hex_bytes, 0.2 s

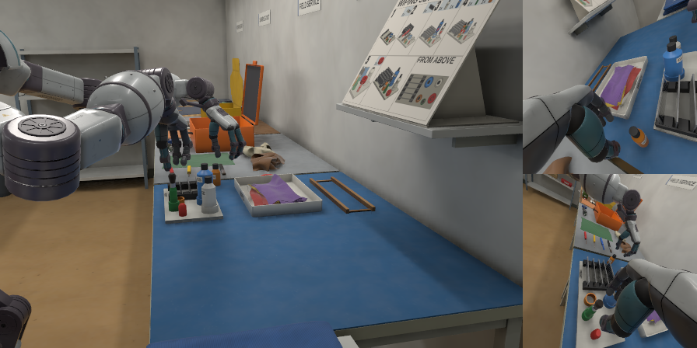R -253 293 1313, -1 100 2, 31 -1 95, 44, tips 21 26 153, 30 90 154, 5 90 154. L -134 346 1666, 0 100 0, -85 0 52, 44, tips 21 -26 153, 30 -90 155, 6 -90 155. Base. Camera 455, 0 25 97, 100 2 0

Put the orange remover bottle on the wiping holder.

68D71279C8127F67FFA158008008008008008008008008008247F28257F37FC800A1B800800800800800800800800800800800800
